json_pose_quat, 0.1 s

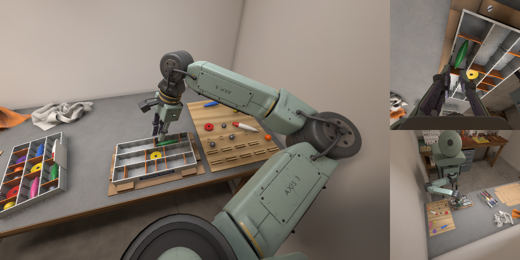R 607 15 875, 0 34 -94, -95 -28 -10, 19. Base. Head -14 46. Camera 234 -20 1262, 67 -17 -72, -24 -97 0
{"arm": {"position": [0.607, 0.015, 0.875], "rotation": [0.140, -0.794, 0.583, 0.102], "gripper": 0.019}, "base": [0.000, 0.000, 0.000], "head": [-0.245, 0.803]}

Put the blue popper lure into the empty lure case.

{"arm": {"position": [0.634, -0.016, 0.880], "rotation": [0.056, -0.812, 0.580, 0.042], "gripper": 0.024}, "head": [-0.244, 0.803]}
